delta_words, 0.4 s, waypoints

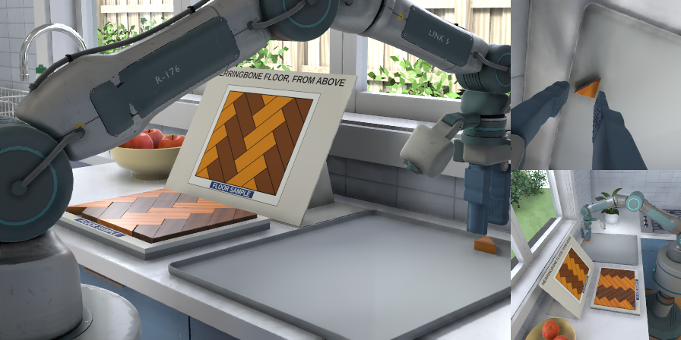R 352 333 1176, -1 100 0, -74 -1 -67, 44. Base. Camera 379, 0 20 98, 100 1 0

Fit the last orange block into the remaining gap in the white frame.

R left 4 down 27 near 3 cw 1 B500500500
